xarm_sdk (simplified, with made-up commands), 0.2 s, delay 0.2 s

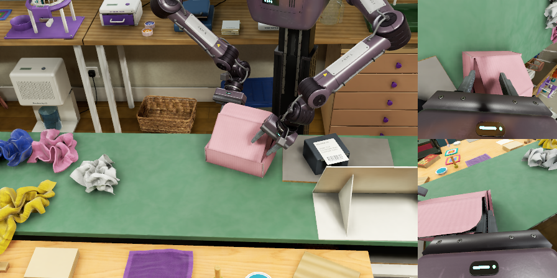R 452 -94 99, 82 1 -58, -2 -100 -5, 2. L 527 91 113, 1 -57 -82, 1 -82 57, 56. Base. Camera 1692 515 1203, -67 -36 -65, -43 90 -5
right.set_servo_cartesian([452.1, -93.9, 99.2, -175.2, -54.6, -5.2])
right.set_gripper_position(14)
left.set_servo_cartesian([527.4, 91.5, 113.4, 145.0, 0.0, 1.0])
left.set_gripper_position(429)
base.move(0.0, 0.0, 0.0)

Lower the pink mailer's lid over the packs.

right.set_servo_cartesian([452.1, -94.8, 96.2, -175.5, -53.3, -4.8])
right.set_gripper_position(1)
left.set_servo_cartesian([526.7, 86.1, 97.6, 144.9, 0.1, 1.0])
base.move(0.1, -0.3, 0.0)
